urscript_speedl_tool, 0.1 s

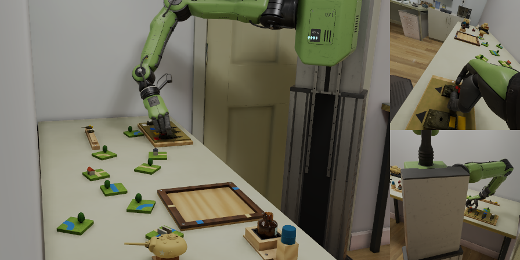R -75 433 1490, 31 95 6, 18 0 -98, 11, tips 17 28 107, 17 66 108, 7 43 74, -10 40 66. Base. Camera 463, 1 27 96, 100 -3 0

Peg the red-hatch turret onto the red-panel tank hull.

speedl(in_tool([0.000, 0.000, 0.000, 0.00, 0.00, 0.00]), a=5)
rq_move(227)
set_thumb([0.003, 0.022, -0.004])
set_index([0.000, -0.019, -0.002])
set_middle([0.000, 0.000, 0.000])
set_ring([0.000, 0.000, 0.000])
set_base([0.000, 0.000, 0.00])
